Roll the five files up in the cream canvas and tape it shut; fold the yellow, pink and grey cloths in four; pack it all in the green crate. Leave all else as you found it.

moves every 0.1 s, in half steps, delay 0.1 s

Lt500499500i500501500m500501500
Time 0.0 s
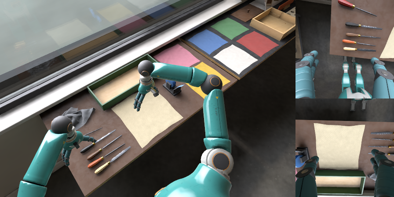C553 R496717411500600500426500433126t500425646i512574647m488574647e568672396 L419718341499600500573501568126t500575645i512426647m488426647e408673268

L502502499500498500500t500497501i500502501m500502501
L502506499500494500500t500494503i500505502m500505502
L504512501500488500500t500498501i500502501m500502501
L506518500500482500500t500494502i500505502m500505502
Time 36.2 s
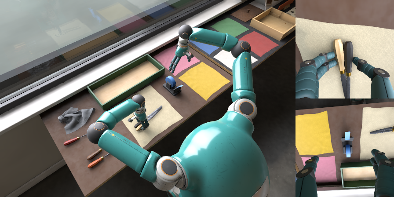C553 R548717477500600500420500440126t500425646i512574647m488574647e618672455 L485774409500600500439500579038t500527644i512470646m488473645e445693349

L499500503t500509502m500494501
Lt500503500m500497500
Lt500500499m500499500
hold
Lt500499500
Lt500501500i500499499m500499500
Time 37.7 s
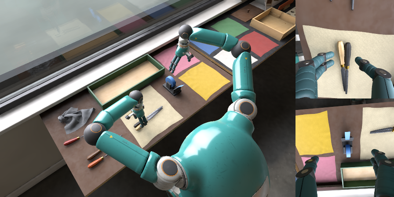C553 R548717477500600500420500440126t500425646i512574647m488574647e618672455 L481763407500600500439500579050t500533645i512467646m488466647e443687345

L422474454t500493499i500505499m500505499e476482424
L420486446t500499500i500501500m500501500e479486421
L425496442t500496499i500504499m500505499
L422498441t500502501i500501501m500501501
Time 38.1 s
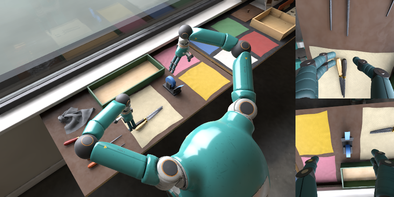C553 R548717477500600500420500440126t500425646i512574647m488574647e618672455 L465758397500600500439500579042t500529645i512470646m488470646e438684330

L422498439500498500500t500501501i500502501m500502501
L420502435t500498500i500501500m500501500
L421502437501498502500t500499500m500501500
L424502438i500501500m500501500
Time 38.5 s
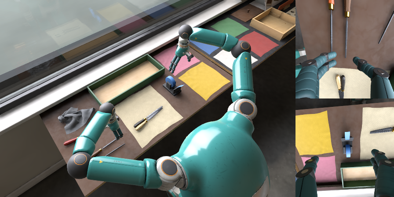C553 R548717477500600500420500440126t500425646i512574647m488574647e618672455 L447758383500600500438500578039t500528645i512472646m488472647e436684312

L429502441500498500500i500499500
L434504445t500497500i500502500m500503500e508494451
L442504451498498501500t500499500i500502500m500502500
L454506462t500497500i500503500m500503500
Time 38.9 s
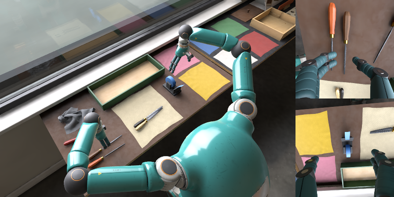C553 R548717477500600500420500440126t500425646i512574647m488574647e618672455 L431759370501600500437500577037t500527645i512473646m488473647e436684298

L465514469501498502500t500501500i500501500m500501500
L471524476t500501500
L479532481t500501500
L486532488
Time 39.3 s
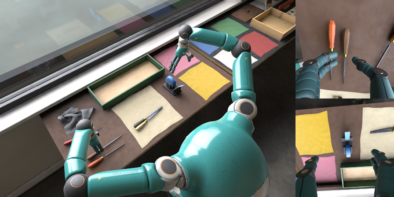C553 R548717477500600500420500440126t500425646i512574647m488574647e618672455 L424763364500600500436500577035t500527645i512474646m488475647e437684292

L491524492
L497514497
hold
hold
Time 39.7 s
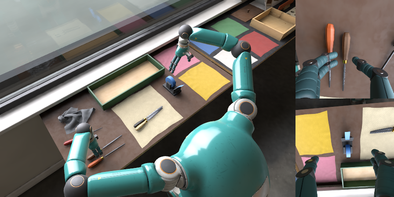C553 R548717477500600500420500440126t500425646i512574647m488574647e618672455 L422767363500600500436500577035t500527645i512474646m488475647e437686292

hold
L498506501
L498514501
L496522501
L496524501
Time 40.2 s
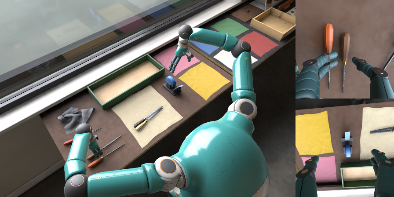C553 R548717477500600500420500440126t500425646i512574647m488574647e618672455 L422769363500600500436500577035t500527645i512474646m488475647e437686293

L496522501
L498518501
L500512500
L500508500
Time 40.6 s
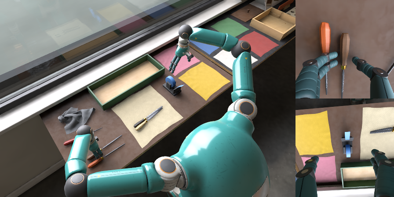C553 R548717477500600500420500440126t500425646i512574647m488574647e618672455 L421774363500600500436500577035t500527645i512474646m488475647e436688294

L500506500
hold
hold
Lt500497500i500502500m500502500
L501500497t500496499m500503499
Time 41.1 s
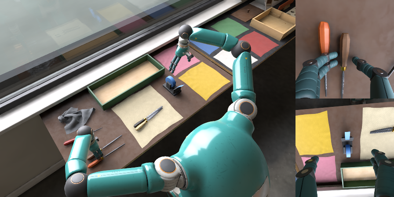C553 R548717477500600500420500440126t500425646i512574647m488574647e618672455 L421775363500600500436500577035t500527645i512474646m488475647e436688294

L503500497t500489497i500508498m500509498
L503500497t500483494i500514496m500514496
Lt500484494i500513496m500513496
Lt500491497i500508498m500509498
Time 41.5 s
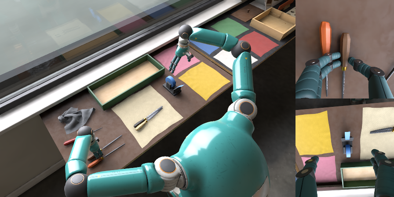C553 R548717477500600500420500440126t500425646i512574647m488574647e618672455 L422775362500600500436500577015t500515642i512483644m488484645e436688294

Lt500506503i500496502m500497502
Lt500501502i500499501m500500501
L501500497t500496499i500503499m500503499
Lt500487495i500510497m500510497
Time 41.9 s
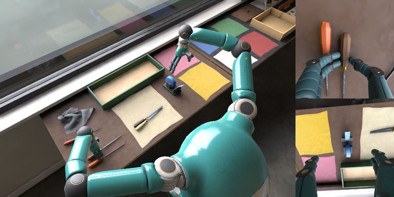C553 R548717477500600500420500440126t500425646i512574647m488574647e618672455 L422775362500600500436500577018t500518644i512482646m488483646e436688294

hold
Lt500488495i500511497m500511496
Lt500485494i500513496m500513495
Lt500483493m500514495
Lt500483492i500513495m500514494
Lt500481492i500515494m500516494
Li500516494
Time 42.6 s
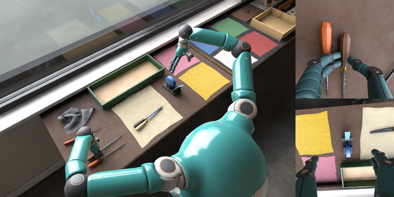C553 R548717477500600500420500440126t500425646i512574647m488574647e618672455 L422775362500600500436500577014t500515644i512484645m488485645e436688294

hold
hold
L500492500
L501482502
